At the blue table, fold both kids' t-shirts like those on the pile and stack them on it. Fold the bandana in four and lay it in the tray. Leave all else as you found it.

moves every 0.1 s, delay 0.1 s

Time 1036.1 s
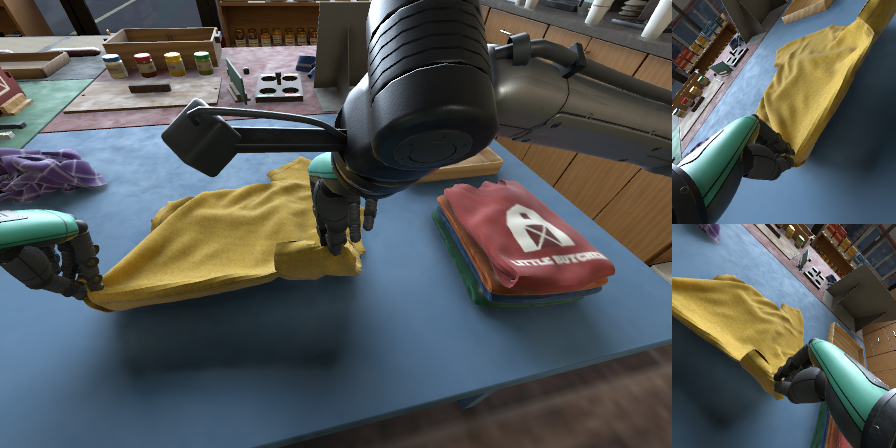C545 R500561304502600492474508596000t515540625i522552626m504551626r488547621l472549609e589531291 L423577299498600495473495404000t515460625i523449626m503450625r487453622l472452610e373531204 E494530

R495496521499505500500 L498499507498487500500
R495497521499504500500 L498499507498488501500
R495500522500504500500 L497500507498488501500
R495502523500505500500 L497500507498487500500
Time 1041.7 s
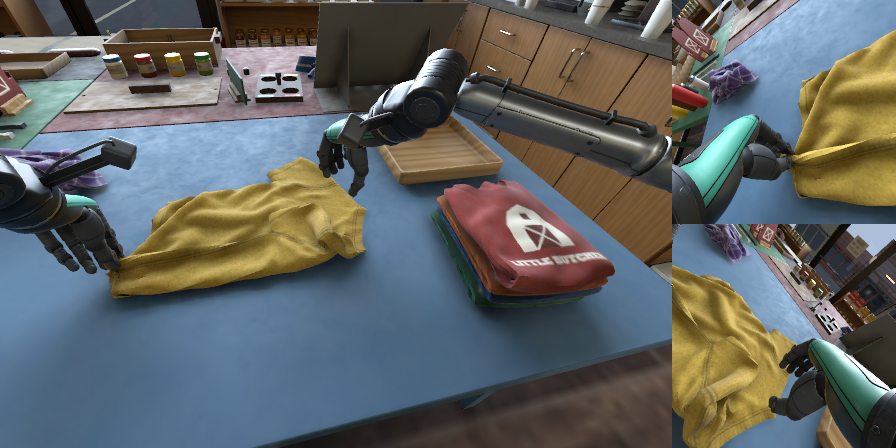C545 R504573348493599508431489572045t515517625i521577626m504577625r488578621l472580609e597536286 L418586315510599486557483419000t515460625i523449626m503450625r487453622l472452610e375537232 E494530

R513498480498482499500
R512498480498483499500
R512499481499485499500
R511499482499486499500
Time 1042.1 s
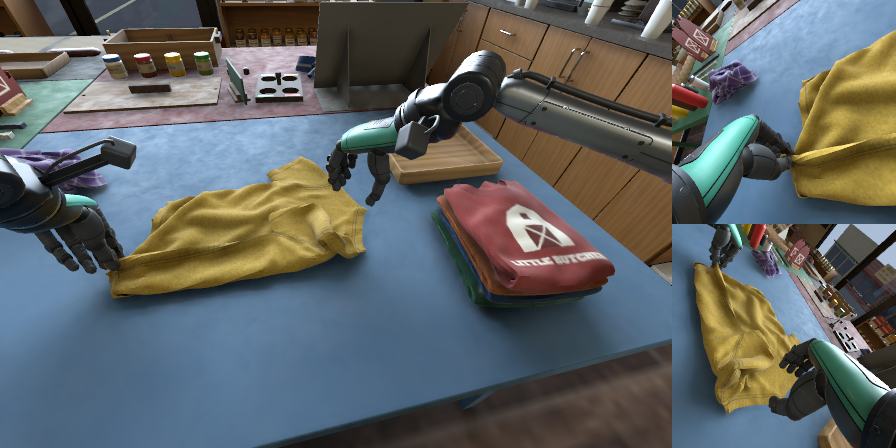C545 R509572340493600505415491552045t515517625i521577626m504577625r488578621l472580609e604536281 L418586315510599486557483419000t515460625i523449626m503450625r487453622l472452610e375537232 E494530

R510500483499487499500
R508499486499489499500
R506500488499491499500
R505500491499494500500
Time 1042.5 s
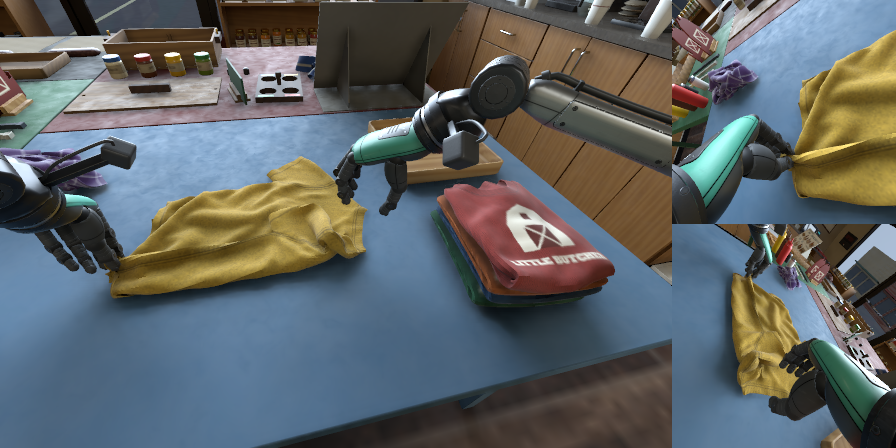C545 R513572333493600503407492536045t515517625i521577626m504577625r488578621l472580609e608537278 L418586315510599486557483419000t515460625i523449626m503450625r487453622l472452610e375537232 E494530

R503500495499497500500
hold
hold
hold
hold
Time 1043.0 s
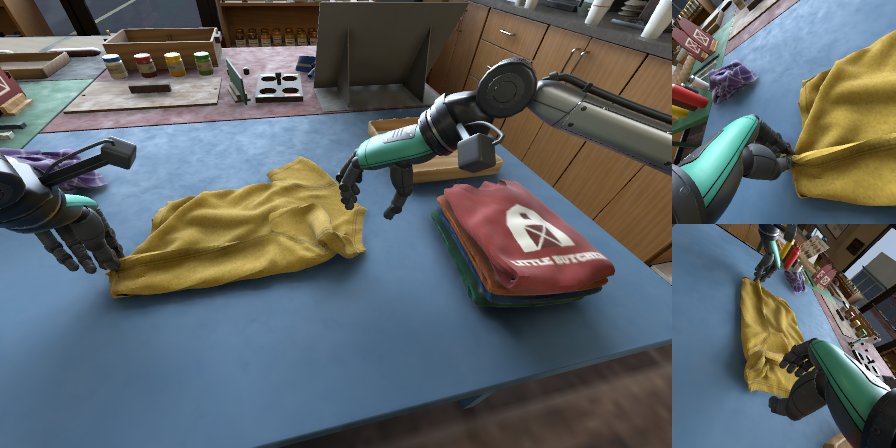C545 R514572331493600502406493532045t515517625i521577626m504577625r488578621l472580609e609538276 L418586315510599486557483419000t515460625i523449626m503450625r487453622l472452610e375537232 E494530

R496500503500504500500
R491500506500508500500
R487500508500512500500
R486501510500514500500e491494509
